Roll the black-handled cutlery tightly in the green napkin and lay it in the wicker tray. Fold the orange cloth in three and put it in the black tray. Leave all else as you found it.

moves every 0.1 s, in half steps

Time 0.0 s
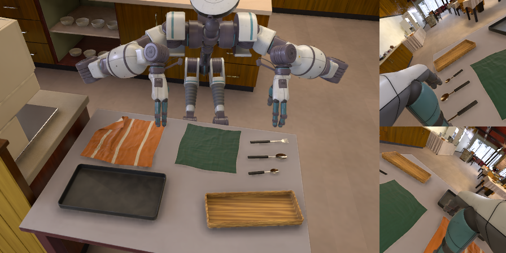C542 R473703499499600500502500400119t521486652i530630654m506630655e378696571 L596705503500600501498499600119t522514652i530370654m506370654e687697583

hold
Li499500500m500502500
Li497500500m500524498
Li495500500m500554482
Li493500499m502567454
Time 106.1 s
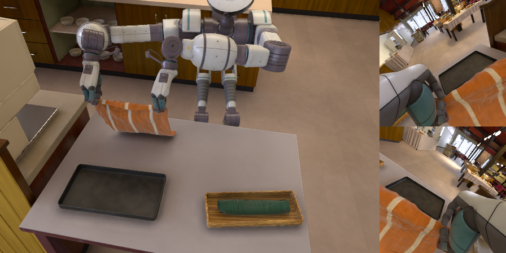C542 R404687497499600495484495401000t524545634i529565636m508556579e380677629 L473688485499600495516505599000t524454633i528435635m509444579e593651534

R498432490e506488468 L498432492e489450513
R498434492 L500436492e495432520
R499452494 L499450494e494448516
R499468496 L499466496e494476508
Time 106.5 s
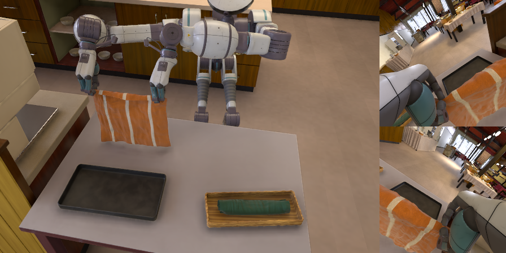C542 R404675495499600495484495401000t524545634i529565636m508556579e381675622 L473675484499600495516505599000t524454633i528435635m509444579e591640537

R499484496 L499486496e497492503
hold
hold
hold
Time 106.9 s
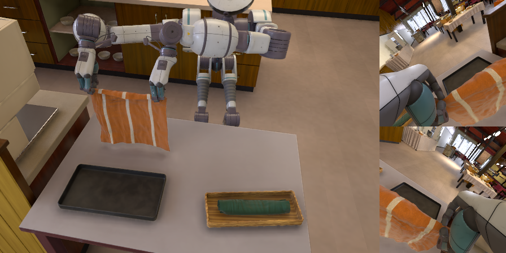C542 R403674495499600495484495401000t524545634i529565636m508556579e382675621 L473674484499600495516505599000t524454633i528435635m509444579e591639538

hold
hold
hold
hold
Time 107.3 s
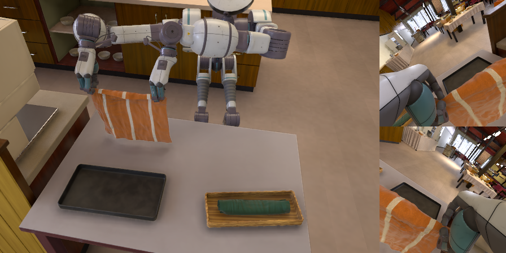C542 R404674495499600495484495401000t524545634i529565636m508556579e382675621 L473674484499600495516505599000t524454633i528435635m509444579e591639538

hold
hold
hold
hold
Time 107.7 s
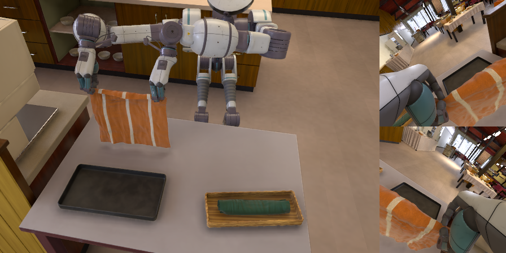C542 R404674495499600495484495401000t524545634i529565636m508556579e382675621 L473674484499600495516505599000t524454633i528435635m509444579e591639538

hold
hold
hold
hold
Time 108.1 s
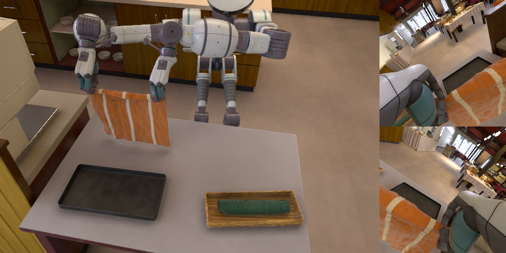C542 R404674495499600495484495401000t524545634i529565636m508556579e382675621 L473674484499600495516505599000t524454633i528435635m509444579e591639538

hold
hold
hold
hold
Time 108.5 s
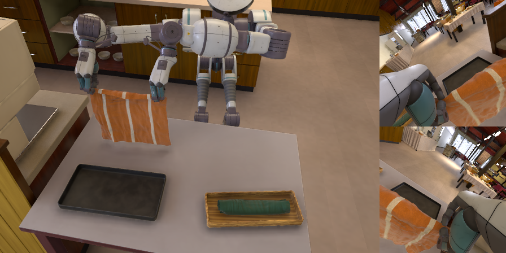C542 R404674495499600495484495401000t524545634i529565636m508556579e382675621 L473674484499600495516505599000t524454633i528435635m509444579e591639538

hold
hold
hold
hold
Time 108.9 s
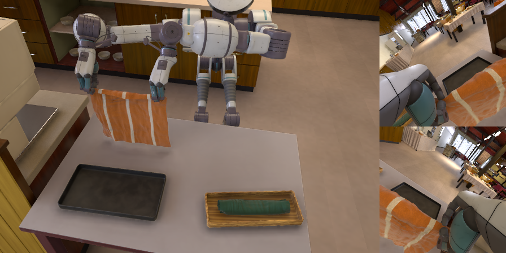C542 R404674495499600495484495401000t524545634i529565636m508556579e382675621 L473674484499600495516505599000t524454633i528435635m509444579e591639538

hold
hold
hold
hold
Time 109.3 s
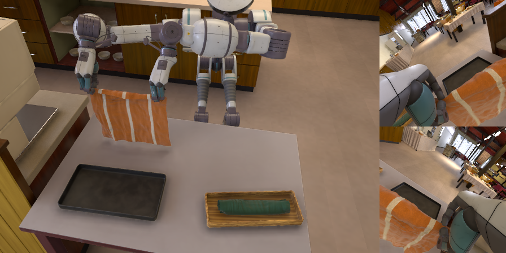C542 R404674495499600495484495401000t524545634i529565636m508556579e382675621 L473674484499600495516505599000t524454633i528435635m509444579e591639538

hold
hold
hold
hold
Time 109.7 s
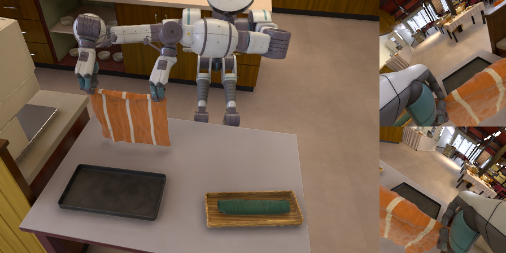C542 R404674495499600495484495401000t524545634i529565636m508556579e382675621 L473674484499600495516505599000t524454633i528435635m509444579e591639538

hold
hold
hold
R500508502 L500506502
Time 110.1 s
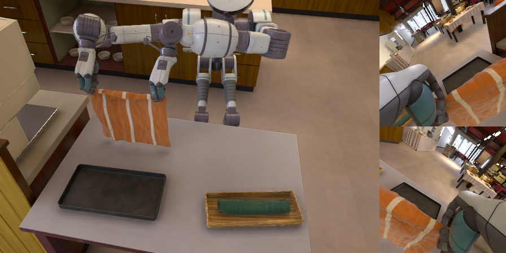C542 R404674495499600495484495401000t524545634i529565636m508556579e382675621 L473675484499600495516505599000t524454633i528435635m509444579e591639538

R500516502 L501514504
R500524506 L502524508
R501528514 L503530512
R504524526 L504528524
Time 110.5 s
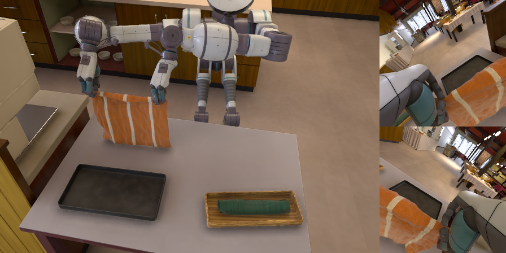C542 R404679497499600495484495401000t524545634i529565636m508556579e381675624 L473680486499600495516505599000t524454633i528435635m509444579e592641537

R507518537 L505520538
R505516546 L508516548500500498500e515494501
R509520551 L509518551
R509530551 L509528551
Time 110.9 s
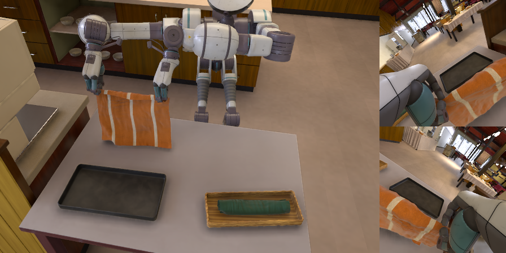C542 R406683507499600495484494401000t524545634i529565636m508556579e379674635 L475684496499600494516506599000t524454633i528435635m509444579e595641536

R508540549 L508540549
R505546546 L507548546
R505550544 L507550544e509514496
R506552540 L508552539e511516495
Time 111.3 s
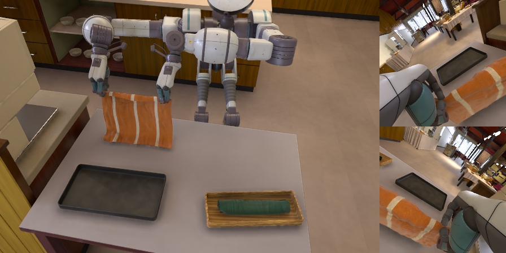C542 R407694517499600495484495401000t524545634i529565636m508556579e378673649 L477694506499600494516506599000t524454633i528435635m509444579e598645535

R506550532 L505552530e507520494
R501550506 L501550506e499522494
R497550480e499500502 L495550481e497526495
R492550459e497512472 L492550459e494528491
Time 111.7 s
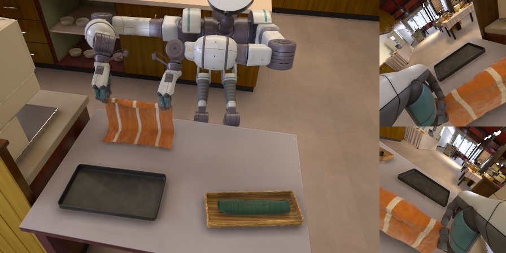C542 R407704517499600495484495401000t524545634i529565636m508556579e378672654 L476705506499600495516505599000t524454633i528435635m509444579e598650534

R491546449 L491546449
R492542444 L492542444
R493542446 L493542446
R490542445 L491540447e491526496
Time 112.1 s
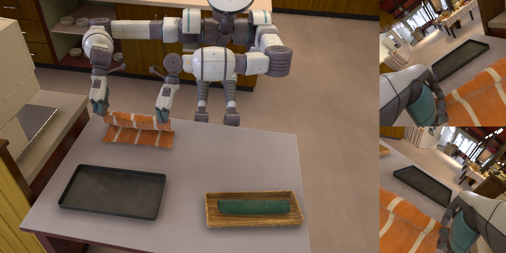C542 R405714505499600495484495401000t524545634i529565636m508556579e378675644 L475714494500600495516505599000t524454633i528435635m509444579e596657533

R491542447 L491542447e489526497
R492544451 L491542449e487526497
R494544460 L494544460e489528497
R499546486 L499546486e497528497
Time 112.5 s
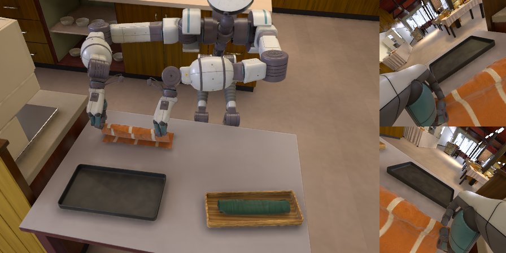C542 R404723496499600496484496401000t524545634i529565636m508556579e379679635 L473724485500600495516505599000t524454633i528435635m509444579e593662532

R501548514 L503548514e505524497
R505544538 L507544535e512520497
R508544549 L508544549e512520497
R509544551 L509544553e510518498
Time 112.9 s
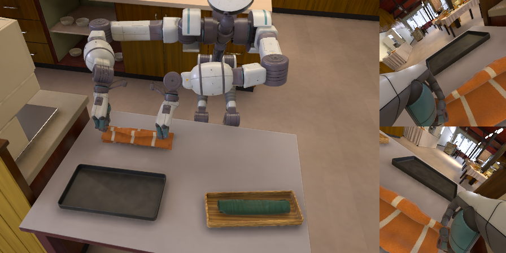C542 R405733504499600495484495401000t524545634i529565636m508556579e378678642 L474734493499600494516506599000t524454633i528435635m509444579e595667531

R508542549 L508542549e508518498
R506532540 L505534538e506516499
R505520528 L504522526e504510499
R503512514 L503510514e502504500
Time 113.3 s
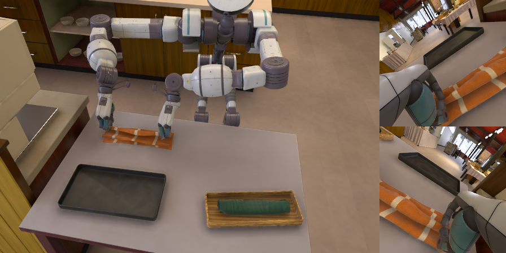C542 R406739511499600495484495401000t524545634i529565636m508556579e378675649 L476740500499600494516506599000t524454633i528435635m509444579e596670531

hold
hold
hold
Lt501493497
R500498500t500503497i499499497m500499503 L498498500t500498498i500500498m500500503
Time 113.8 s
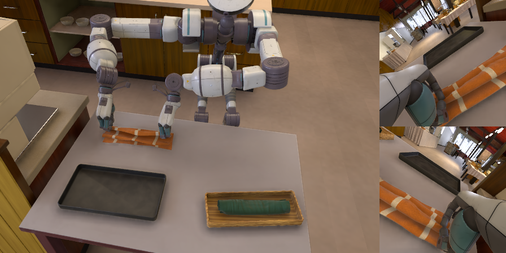C542 R406740511499600495484495401000t524545634i529565636m508556579e378675650 L476740500499600495516505599000t524454633i528435635m509444579e596670531

Rt500493500i498511499m500500507 Lt500507501i499489500m500500507
Rt500487501i497518500m500499512 Lt500513501i498482500m500503511
Rt500486502i498517501m500499510 Lt500514502i498483501m500501510
R500500502m500500507 L500500502m500500507
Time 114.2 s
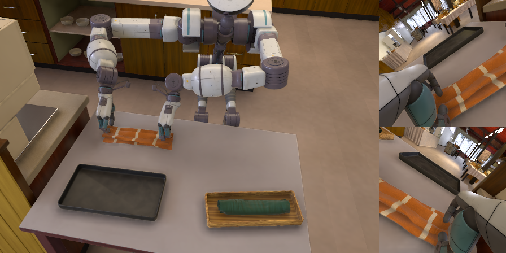C542 R406739511499600495484495401015t524533635i526583636m508554591e378675650 L476740500499600495516505599015t524467634i526417635m509446590e596670531

R501500514t500497499m500500503 L503502514t500503499
R503502528 L505502528
R506502540 L508502539
R507500546 L507500546e506492500
